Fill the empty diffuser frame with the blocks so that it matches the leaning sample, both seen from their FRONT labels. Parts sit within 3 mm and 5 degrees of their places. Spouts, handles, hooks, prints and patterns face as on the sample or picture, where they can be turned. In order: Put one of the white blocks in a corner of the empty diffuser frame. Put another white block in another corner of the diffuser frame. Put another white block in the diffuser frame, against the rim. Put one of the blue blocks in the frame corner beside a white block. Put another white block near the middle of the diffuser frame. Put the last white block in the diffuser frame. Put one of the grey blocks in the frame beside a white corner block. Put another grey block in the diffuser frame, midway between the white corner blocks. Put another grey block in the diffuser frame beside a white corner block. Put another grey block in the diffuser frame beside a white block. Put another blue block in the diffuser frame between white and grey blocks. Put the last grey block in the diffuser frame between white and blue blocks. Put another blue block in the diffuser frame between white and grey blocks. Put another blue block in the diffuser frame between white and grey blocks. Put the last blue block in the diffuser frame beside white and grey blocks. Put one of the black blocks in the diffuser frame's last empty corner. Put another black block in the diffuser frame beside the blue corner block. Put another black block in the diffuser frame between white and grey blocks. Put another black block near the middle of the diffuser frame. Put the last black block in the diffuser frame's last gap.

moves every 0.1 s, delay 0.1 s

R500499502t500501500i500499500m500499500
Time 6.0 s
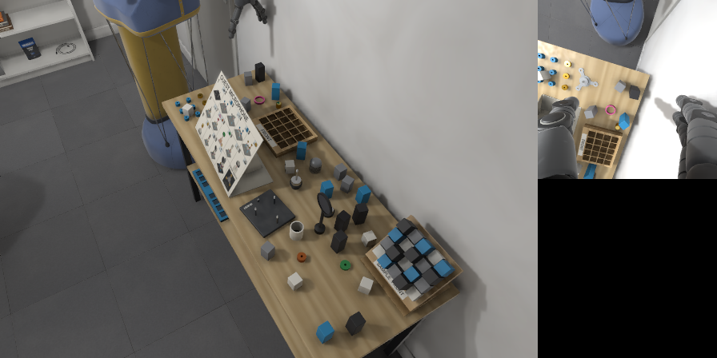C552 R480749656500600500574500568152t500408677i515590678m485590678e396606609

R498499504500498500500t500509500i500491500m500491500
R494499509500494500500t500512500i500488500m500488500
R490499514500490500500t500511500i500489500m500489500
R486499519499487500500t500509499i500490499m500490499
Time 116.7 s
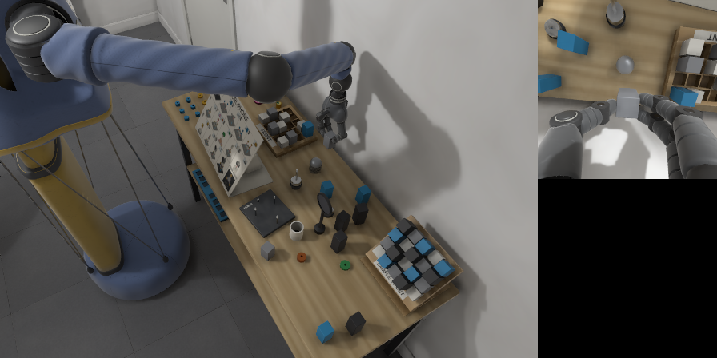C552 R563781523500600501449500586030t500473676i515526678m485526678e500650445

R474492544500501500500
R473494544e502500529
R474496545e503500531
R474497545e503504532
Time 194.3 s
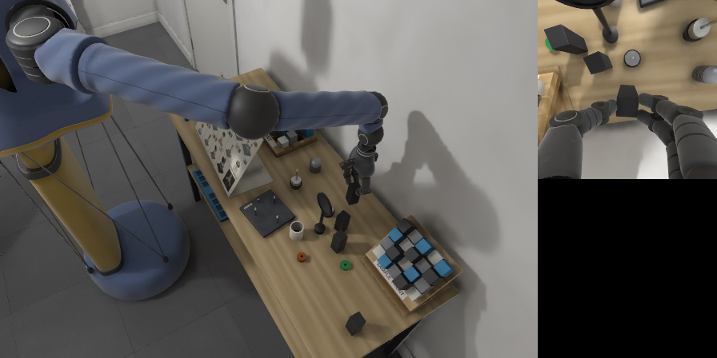C552 R579783464501600501470499596030t500473676i515526678m485525678e491650415

R476487546500497500500e506490515
R477487545500497500500
R476488545500497501500
R476488545501497501500
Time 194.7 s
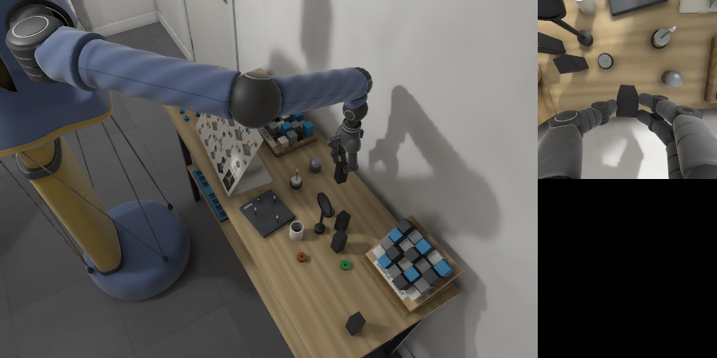C552 R569777484501600500466500594030t500473676i515526678m485525678e493645419

R476489545501496500500e506497519
R476491545500496500500e507497522
R475493546500497501500e508499526
R475494546500497501500
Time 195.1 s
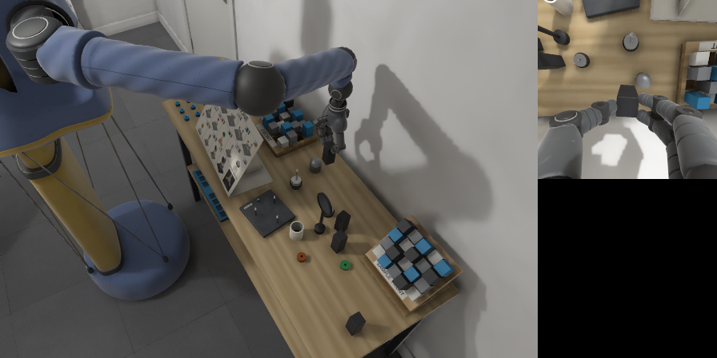C552 R559773504501600500461500592030t500473676i515526678m485525678e495643427

R475494546500497500500
R475494546500497500500
R476494546501497501500e506502529
R476496545501497501500e506500531
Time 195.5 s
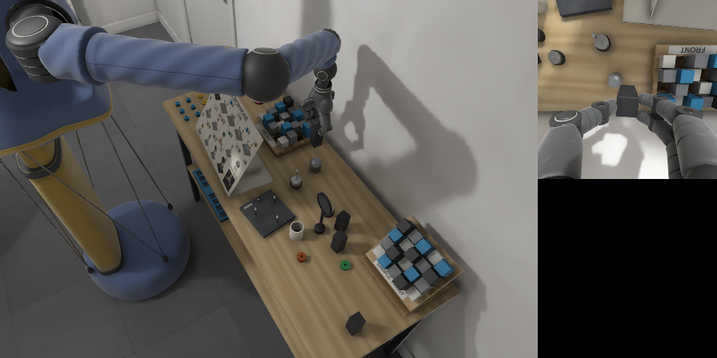C552 R549771524500600500457500590030t500473676i515526678m485525678e498643438

R477497543500497500500
R480497539500497500500
R483501530500497500500
R489498521
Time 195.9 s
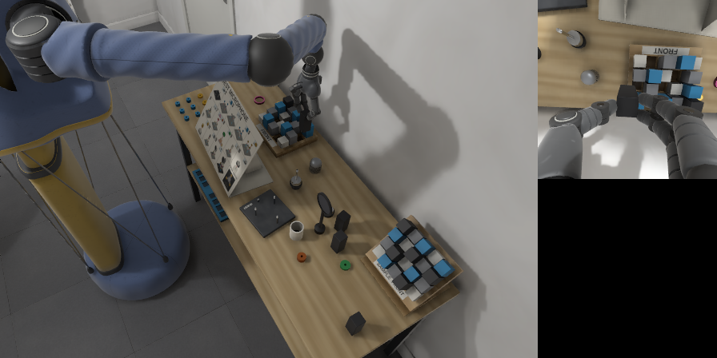C552 R539771543500600500453500588030t500473676i515526678m485525678e501643451

R493498510
hold
hold
hold
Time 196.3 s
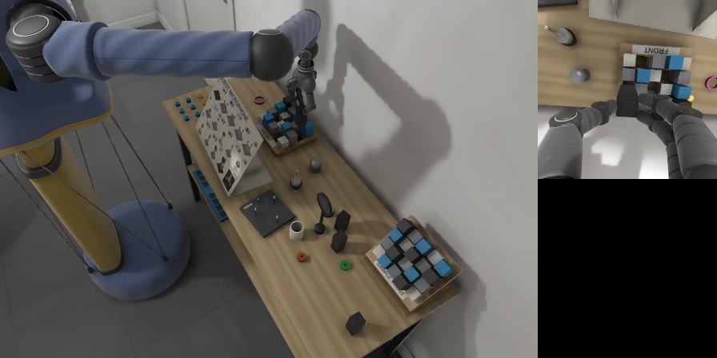C552 R537771548500600500451500587030t500473676i515526678m485525678e501643455

R499504502500499500500
R499511503
R499520502
R498527501e501518507
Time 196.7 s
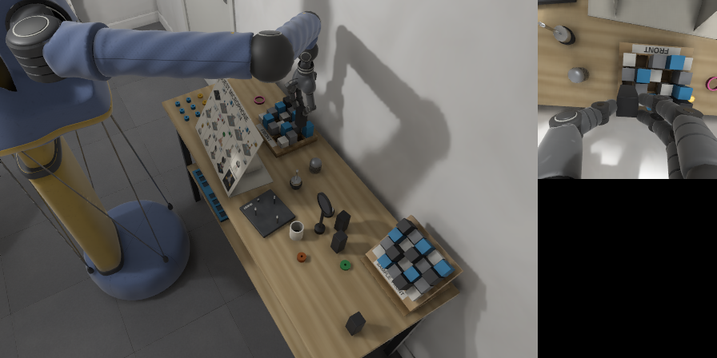C552 R537773549500600500451499587030t500473676i515526678m485525678e501645456

R498528500e501516508
R499525500
R498521500
R498517500
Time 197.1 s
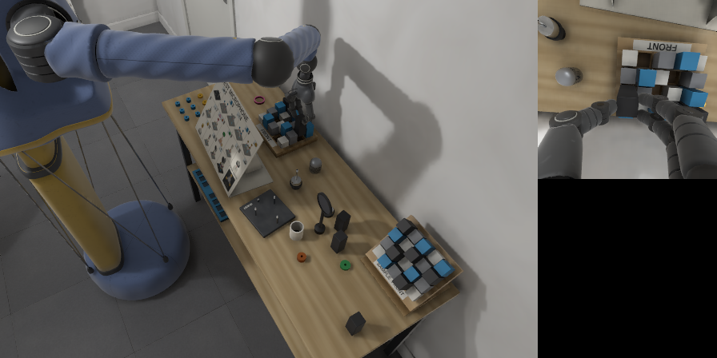C552 R537786549500600500451500587030t500473676i515526678m485525678e502651459

R498509501
hold
hold
hold
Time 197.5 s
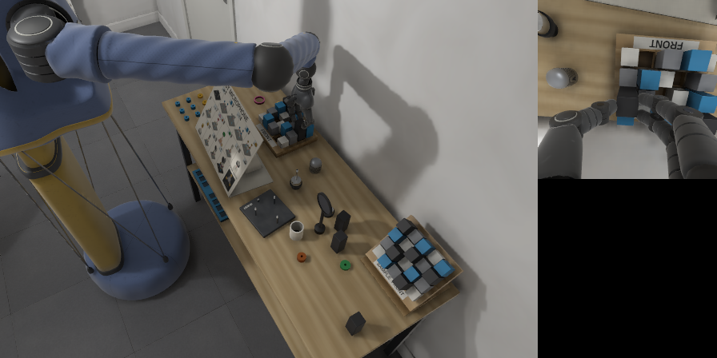C552 R537791549500600500451499587030t500473676i515526678m485525678e501655459

R499501500
R500505500
R499507500
R498506500
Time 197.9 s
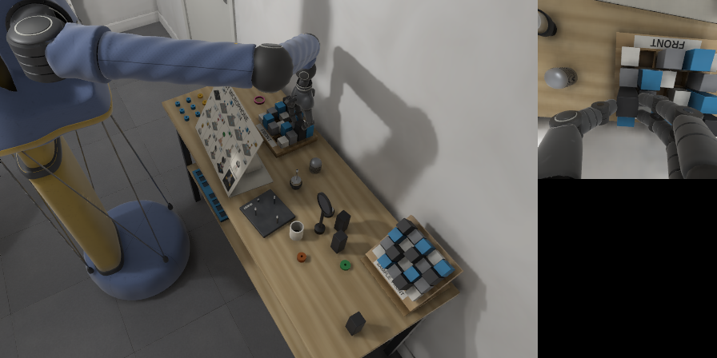C552 R537793549500600500451499587030t500473676i515526678m485526678e501656460

R498505500
R498505500
hold
R499499501
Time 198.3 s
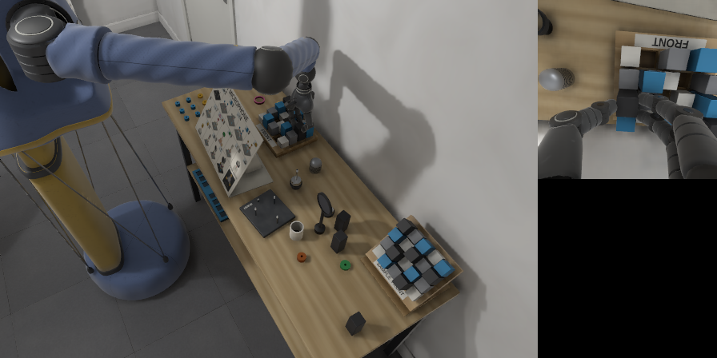C552 R537796549500600500451500587030t500473676i515526678m485525678e501658460

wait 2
Rt500518494i500486496m500486496
Rt500506498i500495499m500495499
Rt500499500i500501500m500501500
Rt500498500i500502500m500502500
Rt500497500i500503500m500503500
Rt500497500i500503500m500503500
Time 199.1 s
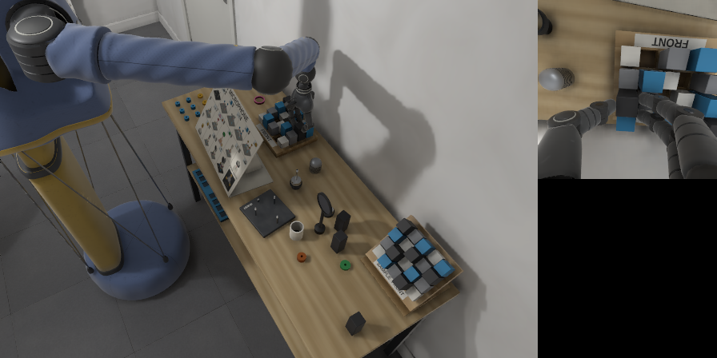C552 R537796549500600501451499587034t500471676i515527678m485527678e501658460

Ri500503500m500503500
Ri500502500m500503500
R499496500t500497500i500504500m500505500
R499488500t500494500i500506500m500506500
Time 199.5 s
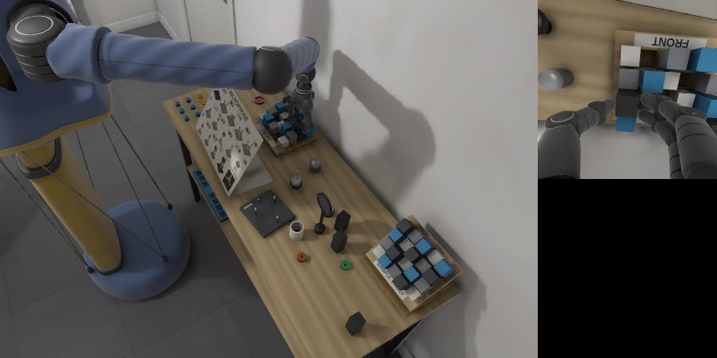C552 R537796549500600500451499587040t500468676i515531678m485530678e501658460

R501478497
R507475485499499501500e500485491
R514478472499498502500e500484486
R521484463499497503500
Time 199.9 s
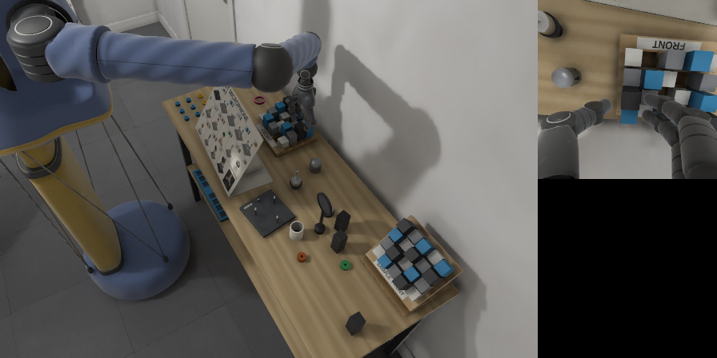C552 R538789546499600500450500587051t500463676i515536678m485536678e501653457

R524492458498497503500
R524497456497497503500
R523499456497497503500
R521500455498497503500e499498490
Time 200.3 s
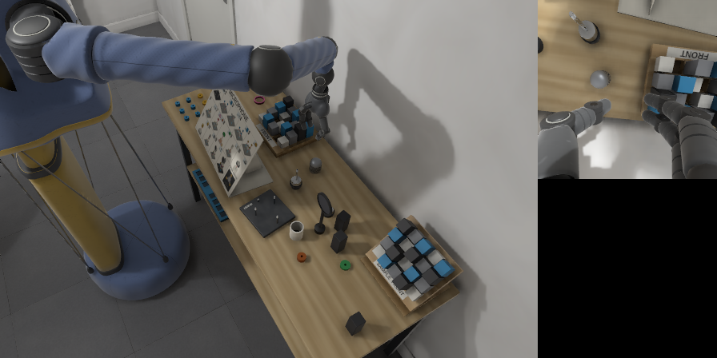C552 R549785528495600498446499584052t500462676i515536678m485536678e500649448

R520500454498498503500
R518500454497498502500
R517501453497497502500
R515501452497497503500
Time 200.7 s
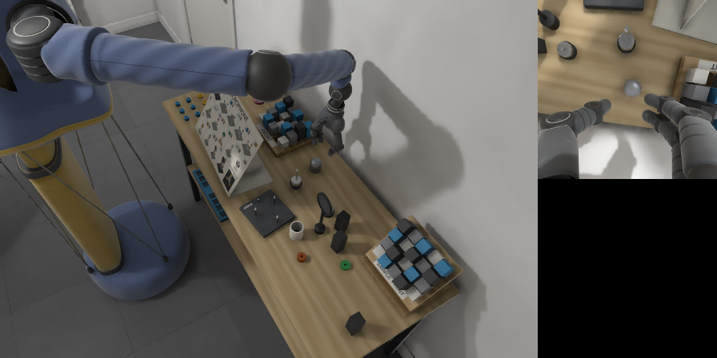C552 R558786507490599495443499582052t500462676i515536678m485536678e499648442

R514501452497497503500
R512501452497497502500e500502496
R509501451497497502500e499501496
R508500451497497502500
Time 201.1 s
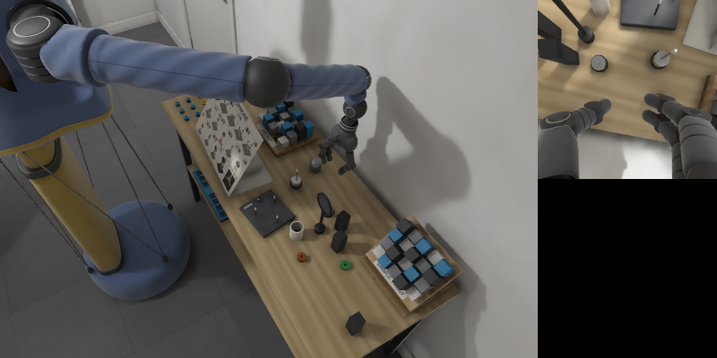C552 R565787485486599491439499579052t500462676i515536678m485536678e498649437

R507501451497497502500
R505502450497497502500
R504501451497497502500
R503502453497498502500
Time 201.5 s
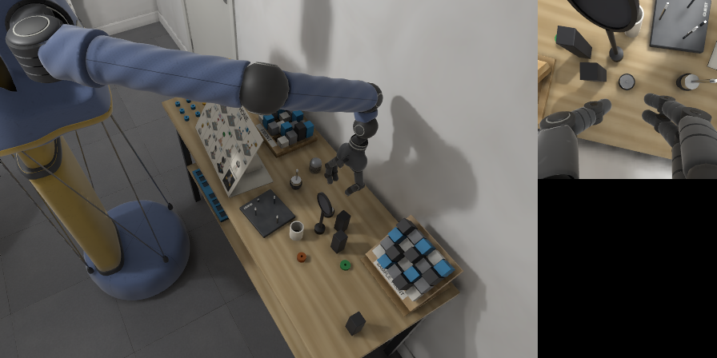C552 R568788463483598487436499576052t500462676i515536678m485536678e497649432

R502502458498498502500e501507502
R501502466498498502500e501507506
R501500476498498501500
R499500488
